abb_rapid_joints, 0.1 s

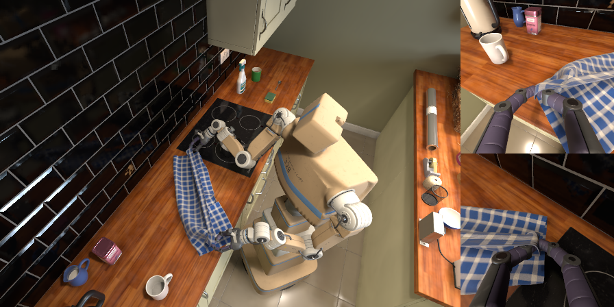R joints 45 -13 76 104 -11 -88 27, 480 -509 988, 75 -4 -66, -6 -100 -1, 0, tips 0 -4 145, 0 7 147. L joints 14 -1 -19 113 -8 -68 100, 524 109 1034, 80 -28 -54, -33 -94 0, 0, tips 0 4 146, 0 -7 147. Torso joints 590. Camera 625 515 2165, -24 -60 -77, -94 34 3
T_ROB_R: MoveAbsJ [45.1,-13.0,75.7,104.5,-10.7,-88.5,27.2], vmax, fine, tool0;
T_ROB_R: g_MoveTo 0.0;
T_ROB_R: Set_thumb [0.0,-4.0,145.4];
T_ROB_R: Set_index [0.0,6.6,147.5];
T_ROB_L: MoveAbsJ [14.1,-1.0,-18.5,112.7,-7.5,-68.1,99.5], vmax, fine, tool0;
T_ROB_L: g_MoveTo 0.0;
T_ROB_L: Set_thumb [0.0,4.0,145.6];
T_ROB_L: Set_index [0.0,-6.5,147.5];
Set_torso [590.2];

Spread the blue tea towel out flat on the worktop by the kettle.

T_ROB_R: MoveAbsJ [45.7,-13.5,80.7,104.9,-12.1,-89.9,22.8], vmax, fine, tool0;
T_ROB_R: Set_thumb [0.0,20.1,130.5];
T_ROB_R: Set_index [0.0,-31.8,120.3];
T_ROB_L: MoveAbsJ [11.9,2.3,-23.1,115.0,-2.2,-69.1,99.4], vmax, fine, tool0;
T_ROB_L: Set_thumb [0.0,-20.6,130.3];
T_ROB_L: Set_index [0.0,32.3,120.1];
